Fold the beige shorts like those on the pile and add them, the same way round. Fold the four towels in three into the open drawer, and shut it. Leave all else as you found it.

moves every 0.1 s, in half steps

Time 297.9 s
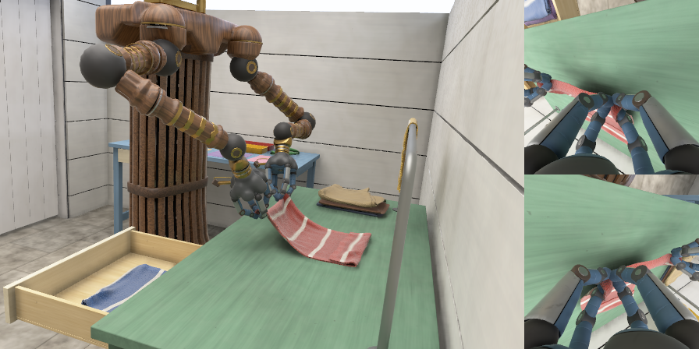C512 R504609587533584542580451535005t500486678i508498674m502511677r486500678e399497520 L525609643498584446463549579006t500513678i507501675m502488678r485499678e560547779

R472528511 L473530513503498503500
R472528511499500503500 L473528513
R470528512 L471528514503500501500
R470526512 L471528514
R468526512 L471526514
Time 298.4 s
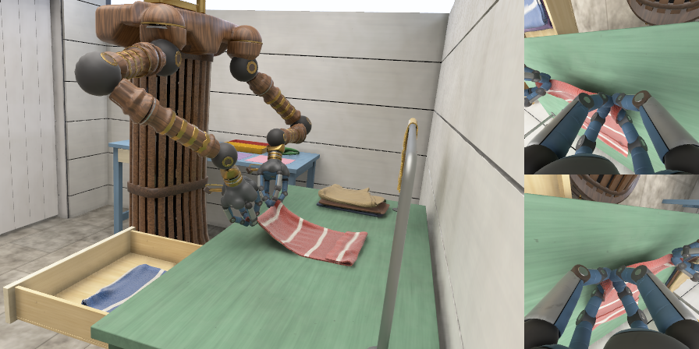C512 R497617590532585542580452535005t500486678i508498674m502511677r486500678e395502521 L517617645497585448462547579006t500513678i507501675m502488678r485499678e555552780

R468524512e487512504 L469524516
R466524513 L468524517
R466522511 L467524515
R464522512 L465524515
R464520514 L465522515
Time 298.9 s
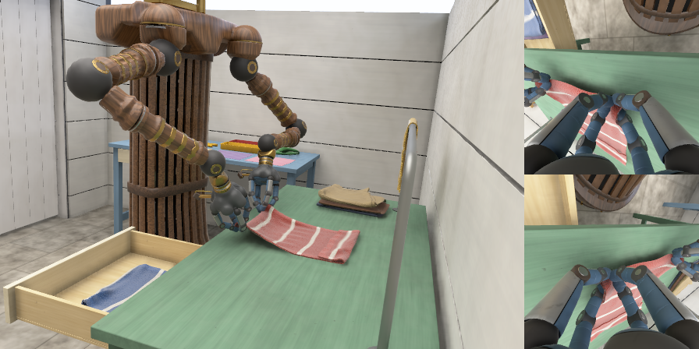C512 R488624593532585542580452535005t500487678i508498674m503511677r486500678e389506523 L508624649497585448462547579006t500513678i507501675m502488678r485499678e549556782

R474514510 L476514512
R489506504 L490506507
R498500501499500503500
hold
R500498500
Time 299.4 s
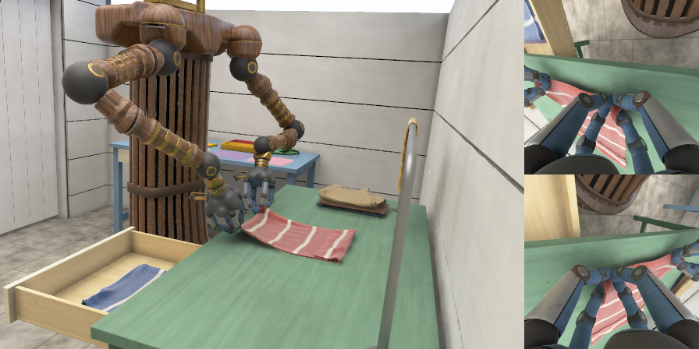C512 R485626595531585542581453535005t500487678i508498674m503511677r486500678e387508524 L505626650497585448461547579006t500513678i507501675m502488678r485499678e548557783

hold
hold
Rt500507495i497502497m498489493r512500492 L501496504t500493495i494499495m498511493r512501493
R497496499t500493499i512502502m498506499r496500498 L501496504t500508499i511499501m498495498r496501498
R496494495t500481501i526502505m497523502r479500501 L501496508t500518501i522499502m498477501r481501501
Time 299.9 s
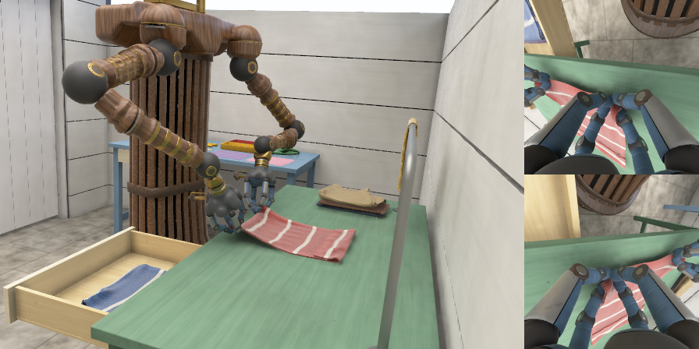C512 R484625594531585542581453535011t500484677i512499674m503514677r484500677e386508524 L505625650497585448461547579012t500517678i510501675m502485677r484499677e548557783

R496494493t500477501i527501505m497527502r475500501 L501494510t500520501i530499503m497473501r476501501
R494492494t500479502i523500504m498526502r476500502 L500492513t500521501i526499503m498475502r477501502
R491492492t500489500m500513501r488500501 L500492515t500512500i516500502m499487501r488501501
R491494490i506500501 L500494515m500496501r496500501
R491494490 L499496515
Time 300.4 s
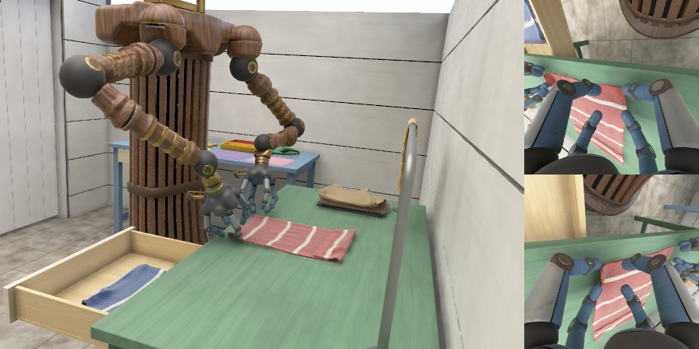C512 R482624592531585542581453536060t500460679i539500679m500540679r460500679e385504523 L506624654497585448461547579061t500540679i539500678m500460679r460500679e548555786

R491496490 L499496517
R489496491e482498504 L499496517
R489496491e473506509 L499496517e533468498
R491494490e473510509 L500496515e580440468
R493496492 L501496508e578444462
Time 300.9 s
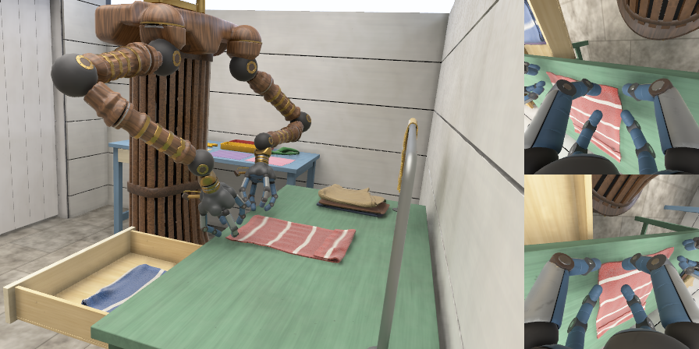C512 R480623589531585542581453535060t500460678i539500679m500540679r460500679e379504525 L505623657497585448461547579060t500540679i539500678m500460679r460500679e556547785

R494498494 Le541472476
R494498496 L501498502
hold
hold
hold
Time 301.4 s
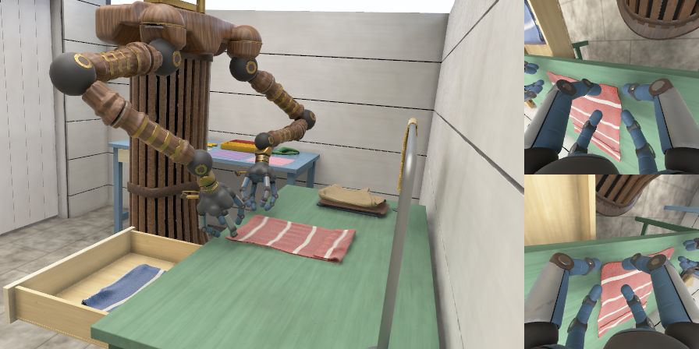C512 R479623587531585542581453535060t500460678i539500679m500540679r460500679e378503525 L506623658497585448461547579060t500540679i539500678m500460679r460500679e560543782

hold
hold
Le497502505
L499500503e484510516
R499498504 Le483510514
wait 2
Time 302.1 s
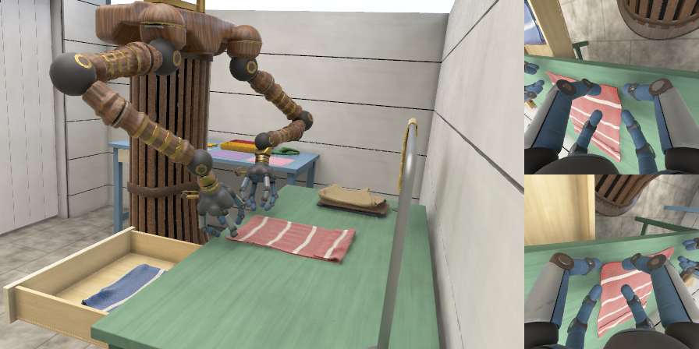C512 R479623588531585542581453535060t500460678i539500679m500540679r460500679e378503525 L506623658497585448461547579060t500540679i539500678m500460679r460500679e558545784

R500500500
R502496499t500496500i505500500m500504500r496500500 L501496502499504498500t500503500i504500501m500497500r496500500
R506484500494502502500t500491500i510500500m500509500r491500500 L506484500501514496500t500509500i509500501m500491500r491500500
R511472501489502506500t500488500i512500500m500512500r488500500 L511474496504522492500t500512500i512500500m500488500r488500500
R516468499488502508500m500509500r491500500 L512470492503526491500i510500500
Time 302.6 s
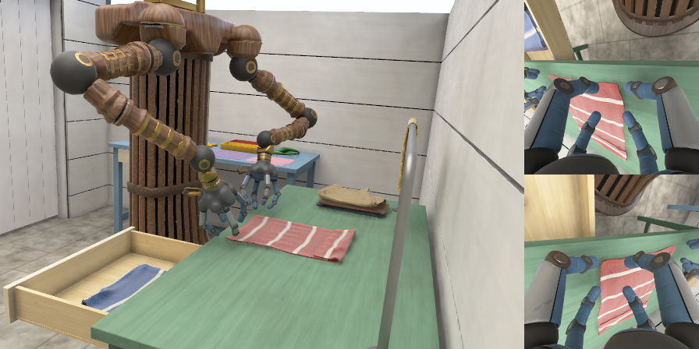C512 R480620587530588538582456536075t500452679i547500679m500547679r453500679e380502524 L507620657495586449471547583074t500548679i546500679m500454679r453500679e564540780

R518472496490500507500 L513472487503528491500
R518474496490500507500 L515474487505528490500
R518476498488502508500 L514478485505526490500
R520478498487502506500 L515480482503526491500
R522480497489500506500 L517482482503526491500
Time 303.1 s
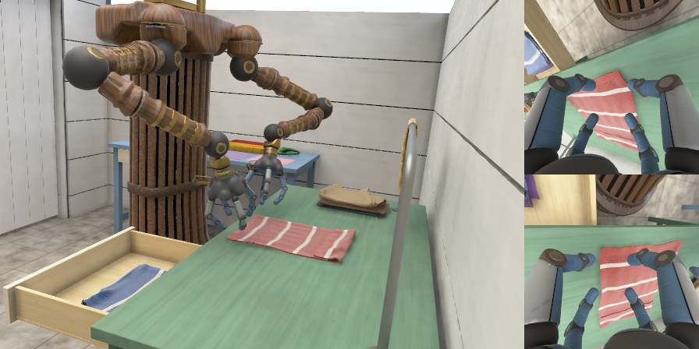C512 R486613585524593528585466540085t500447678i552500679m500552679r448500679e389498522 L511614653490589455497545589085t500552679i552500679m500448679r448500679e579525765

R522484497490500507500 L517484480505528490500
R524486496488502508500 L516486478505528490500
R525490494488502508500 L518488477503526491500
R526490496489500506500 L518490477503526491500
R527492498489500506500 L518492477503526491500
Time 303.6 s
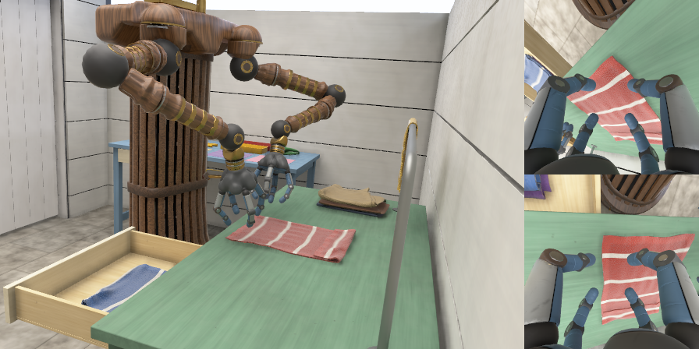C512 R492611583517597519588476542085t500447678i552500679m500552679r448500679e402496519 L516611648488591461522541589085t500552679i552500679m500448679r448500679e588508747

R526494496488502508500 L517496476503526491500
R528496495488502508500 L519498475505528490500
R528498495488502508500 L521498474505528490500e513430422
R527500493487502506500 L521500474505526490500e507434424
R528502495487500506500 L522502476503526491500e500440429
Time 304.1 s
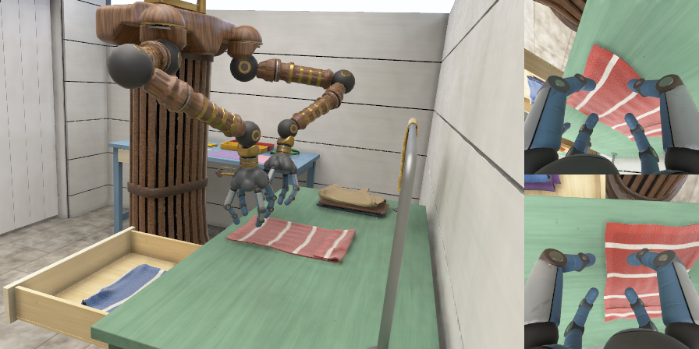C512 R500610581510599507590488542085t500447678i552500679m500552679r448500679e418495519 L522610640488594469550533580085t500552679i552500679m500448679r448500679e592491727

R528502495490500507500 L520502477503526491500e499446433
R528506495490502507500 L520504479505526490500
R530506495487502506500 L520506479505528490500
R528508495487500506500 L520508479503528491500
R527510493488500508500e563500513 L521510481503526491500e490480457
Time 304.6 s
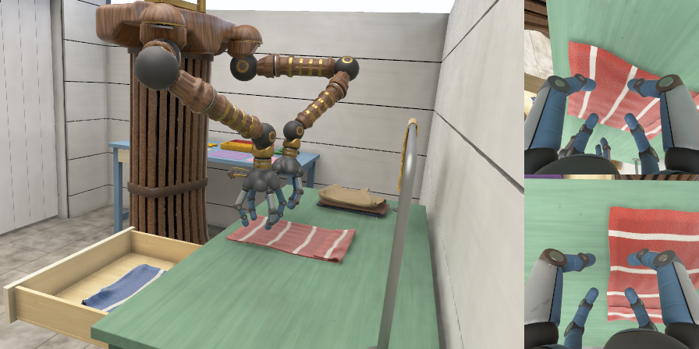C512 R507612579504600498591497542085t500447678i552500679m500552679r448500679e433496521 L527612634489596475570526567085t500552679i552500679m500448679r448500679e590478710

R526512496488502508500e564500515 L522510483505526490500e493502473
R528512495487502506500 L522512484505526490500e495514478
R526512496487500506500 L520514485503526491500e497518484
R524516496490500507500 L522516489503526491500e499520490
R522516495490502507500 L518516492503524491500e499520492
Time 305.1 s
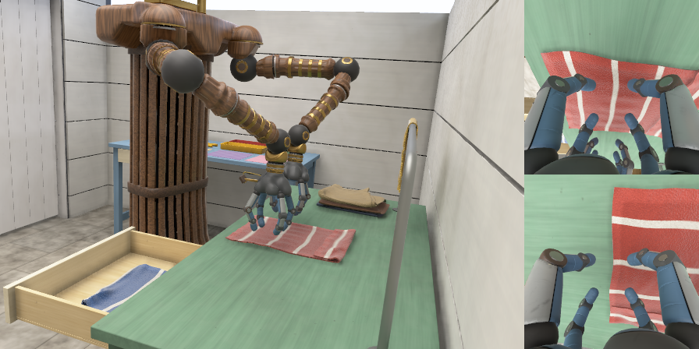C512 R515616576496599487591509541085t500447678i552500679m500552679r448500679e449496525 L534616629492598482587515546085t500552679i552500679m500448679r448500679e589481705

L510508497502514493500e498518494
L502502499501504497500
hold
R500496500
hold
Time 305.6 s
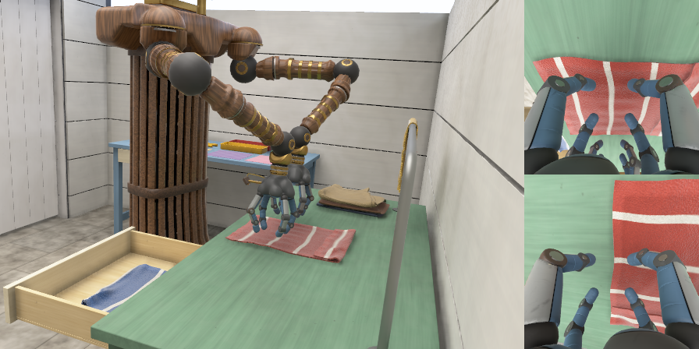C512 R516617576494599484591512540085t500447678i552500679m500552679r448500679e452498527 L536617628494598483591512540085t500552679i552500679m500448679r448500679e589483704

hold
R499502503 L499502503
R499508503 L499508503
R498512501 L499512503
R500514500 L498514501
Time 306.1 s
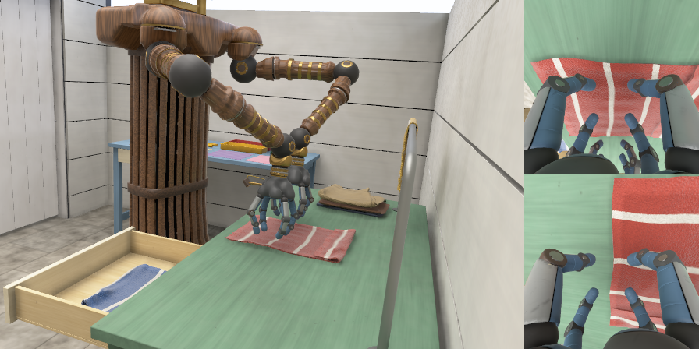C512 R516619575494599484591512540085t500447678i552500679m500552679r448500679e452499527 L536619628494598484591512541085t500552679i552500679m500448679r448500679e589484704

R498516501 L500518500
R498520501 L501520502
R498520501 L501520502
R500518500 L499520503
R500518500 L499518503
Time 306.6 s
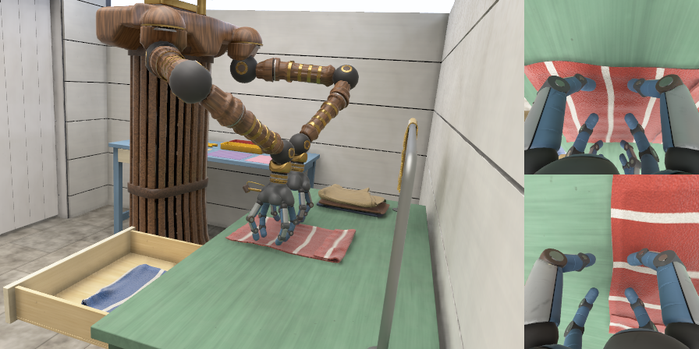C512 R517624575494599484591512540085t500447678i552500679m500552679r448500679e452503527 L536625628494598484591512540085t500552679i552500679m500448679r448500679e589489704

R501518502 L501516502
R499514503 L500514500
R498512501 L498514501e499524503
R498508501 L499508503e501522510
L499502503
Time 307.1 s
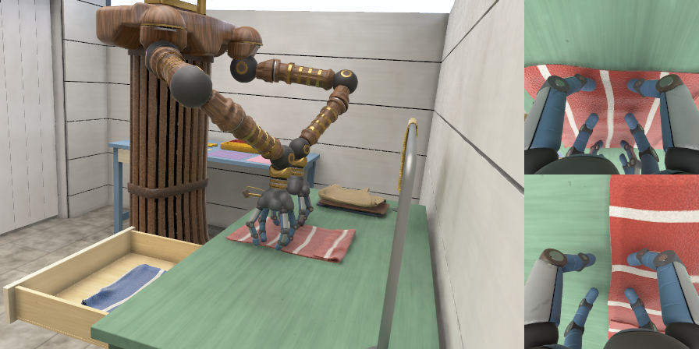C512 R517628575494599484591512540085t500447678i552500679m500552679r448500679e453505528 L536628628494598484591512541084t500552679i552500679m500448679r448500679e589494705

hold
Ri501501500
Ri500501500 Lm500501500r501500500
Rt500501500i498501500m500498500r502500500 L499502503t500498500i497500499m500504499r504500499
R499502503t500504500i494500499m500494499r506500499 Lt500496499i494500498m500507498r508500498
Rt500500501i499500500m500499500r501500500 Li494500499
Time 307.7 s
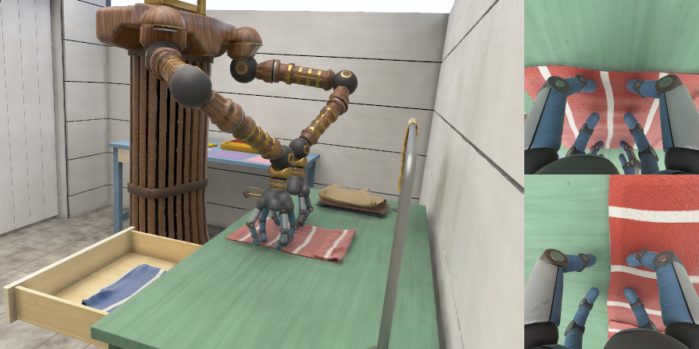C512 R517628575494599484591512540082t500449678i550500678m500550679r450500679e452506528 L536628628494599484591512541080t500551678i550500678m500451678r451500678e589494705

R499502503t500503500i495500499m500495499r505500499 L499502503t500496499i495500499m500505499
Rt500500501i501500501m501501501r499500501 Li496500500m500503500r503500500
R499500503t500502499i499500500m501499500r502500500 L497500503t500498500m500503500r502500500
R499500504t500504499i495500499m501495499r505500499 L497500505t500498500i497501500r502500500
R499502504t500502499i499500500m500499500r502500499 Lt500498500m500502500r502500500
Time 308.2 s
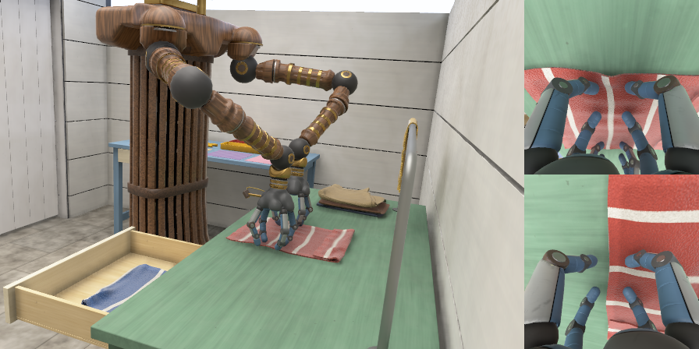C512 R517629575494599484591512540074t500452678i546499678m500546678r454500678e453506528 L536629628494598484591512541069t500546677i543500677m500457677r457500677e589495705

Rt500504499i496501499m500496499r505500499 Lt500498500i498501500m500502500r502500500
R499500503t500500501i502501501m500502501r498500501 L499500503t500498500i498500500m500502500r502500500
R499500503t500501500i498501500m501498500r502500500 Lr502500500
Rt500500501i501501501m501501501r498500501 L499500503t500498500i498500500m500502500r502500500
R499500504t500502499i498500500m501498500r503500499
Rt500503499i496500499m501496499r505500499 L499500504t500498500i498500500m500502500r502500500
Rt500501500i500500501m501501501r501500500 Li498500500m500502500
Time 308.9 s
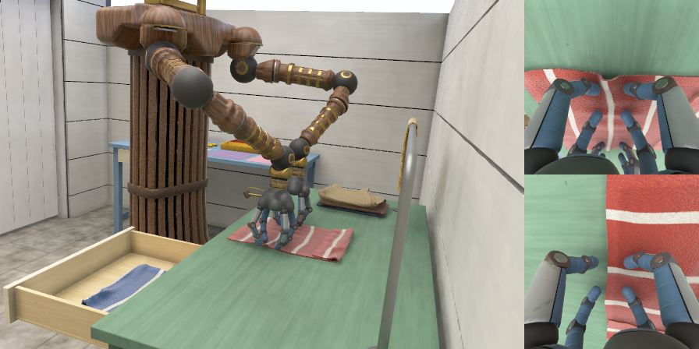C512 R517629576494599484591512540069t500455678i544499678m499544677r457500678e453506528 L536629629494598484591512540063t500543677i541500677m500460677r460500677e589495706

Rt500503500i497501500m501497500r504500500
R499500503t500500501i501501501m500501501r498500501 Lt500499500r501500500
Ri499501500m500499500r501500500 L501502502i498500500m500501500r502500500
Rt500502499i496500499m500497499r504500499 Lm500501500
R499500504t500501500i500501500m501501501r501500500e509498503 L499500504t500499501m500502500
Rt500503499i496501499m501497500r504500499 Lt500499501r501500500
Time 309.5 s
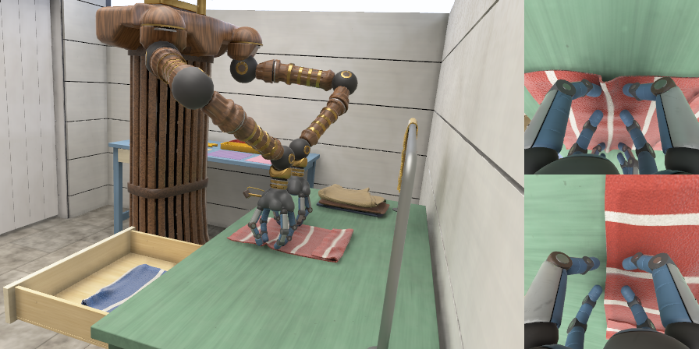C512 R517629576494599484591512540064t500458678i540499677m499541677r460500678e454506529 L537629629494598484591512541059t500541677i538500677m500462677r463500677e589495706

Rt500502500m501497500 Lt500498501i499500500r501500500
Rt500501501i501500501m501501501r498500501
Rt500500501i500500501m501500500r501500500 Lt500498500i498501500m500502500r502500500
R499500503t500502500i497500500m500497500r503500500 L499502503m500501500
Rt500501500i501500501m500501501r499500501 Lt500498500i497501500m500502500r503500500
R501502504t500504499i497500499m500497500r503500499 L499500504i498500500m500502500
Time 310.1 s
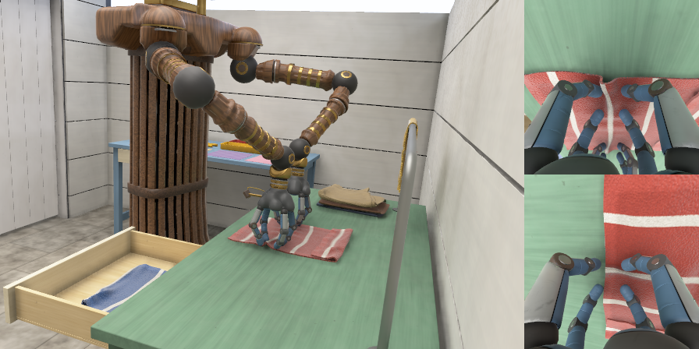C512 R517629577494599484591512540059t500460678i538500678m499539678r462500678e454506529 L537629629494598484591512540053t500537678i536500677m500465677r465500677e589495706

Rt500502500i501500501m501500501r499500501 Li498500500
Ri499501500m501499500r502500500 L499502503t500499500i498500500m500503500r502500500
R499500503t500502500i497501500m501498500r504500500 L499502503t500499500i498500500
Rt500499500i501501501m501501501r500500501 Lt500498500i498500500r502500500
R499502504t500503499i497500499m501497499r504500498 L499500504i498500500m500502500
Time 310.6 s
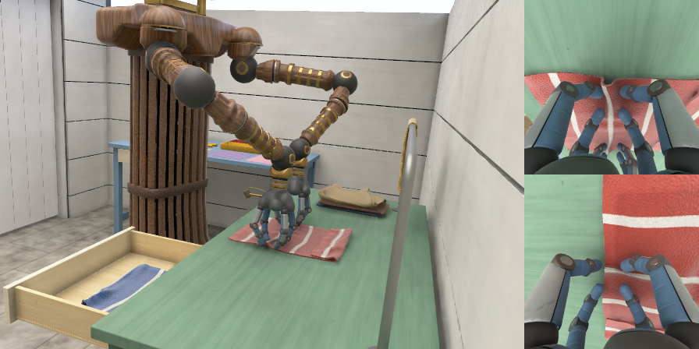C512 R518629577494599484591512540054t500462678i536500678m499537678r464500678e455506529 L537629630494598484591512540047t500535677i533500677m500468677r468500677e589495707

Rt500500501i501500501m501501501r498500500 Li499500500m500501500
Rt500502500i499500500m501499500r503500499 Lm500500501
Rt500501500i498501500m501499500r503500500 Lt500501501i501500501r499500501
R499500503t500501500i501501501m501502501r499500501 Li502500501m500498501r498500501
Rt500503499i497501500m501498500r502500500 L499502503i503500502m500497501r497500502
R499500504t500501500i500501501m501501501r499500501 L499502504t500499500i499500500m500503499r503500499
Ri500501500m501500501r502500500 Li497500499m500506498r505500498
Rt500502500i497501499m501497500r505500499 Lt500499500
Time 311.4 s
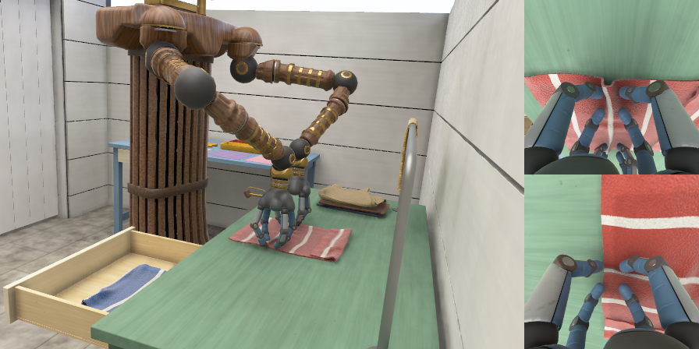C512 R518629578494599484591512540049t500465678i534499678m499534677r466500678e455506529 L537629630494598484591512540044t500533677i532499677m500469678r469500678e590495707

Rt500503499m501497499 Lt500499500i497501499
R499502503i497500499 L499502503r502500500
Rt500502499i497500499m501498499r503500499 Lt500499500m500501500
R499500504i498500500 L499500504m500501500
Li499500500r501500500
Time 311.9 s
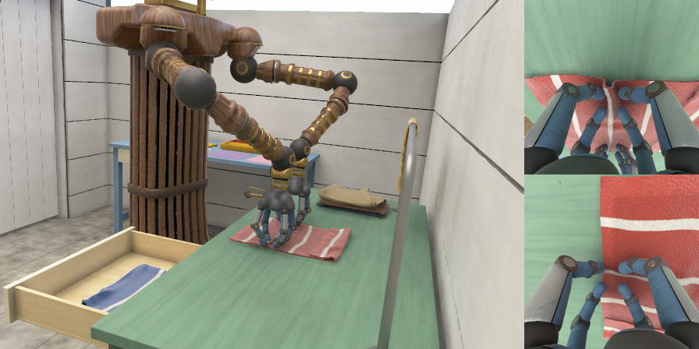C512 R518629578494599484591512540043t500469677i530500676m500531676r472500677e455507529 L537629631494598484591512540038t500531677i529500676m500473676r473500677e590495708

R499500504 L499502504m500501500r501500500
Rt500501500 Li499500500m500501500
R499500504m500499500 Li499500500r501500500
L499500504t500500501m500501500
Ri499500500
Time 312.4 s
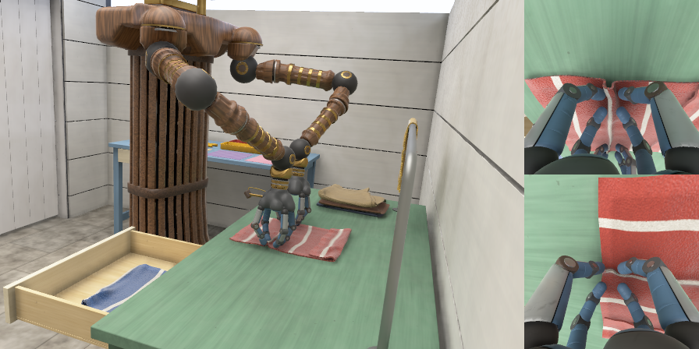C512 R518630578494599484591512540041t500469677i529500677m499530676r472500677e456507530 L538629631494598483591512540036t500530677i528500676m500474676r474500677e590495708

R501500504t500501500r501500500 L499502504i499500500m500501500
Lt500499500m500501500r502500500
R499500503 Li498501500m500502500
R499500503m501500501r501500500
L499502504
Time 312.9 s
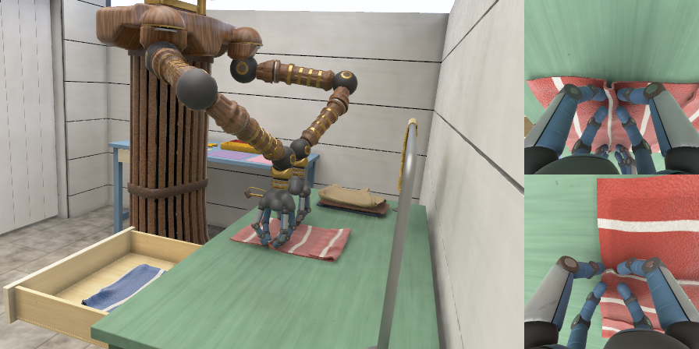C512 R518630579494599484591512540039t500470677i528499676m499529676r473500677e456507530 L538630632494598483591512540032t500528677i526500676m500476677r475500677e590495709

R499500503m501499501 Li499500500m500501500r501500500
R499500504t500501500i500501500
L499502504t500500501m500501500
Ri499501500m501500500r501500500
Rt500501500 Lr501500500
Li499501500m500501499r502500499
Rm501500500
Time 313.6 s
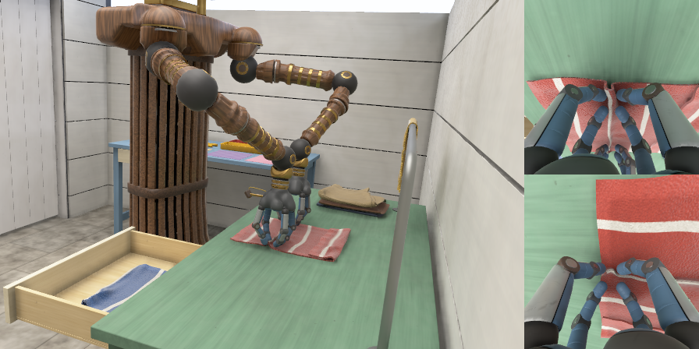C512 R518630579494599484591512540036t500472677i527500676m499528676r474500677e456507530 L538630632494598483591512540029t500526677i524500676m500478676r477500676e590495709

Rr501500500
R499500503 Li499500500m500501500
R499500504i499500500 L499502504
Rt500501500
R501502504 L500502506t500500501
R501502504m501500501
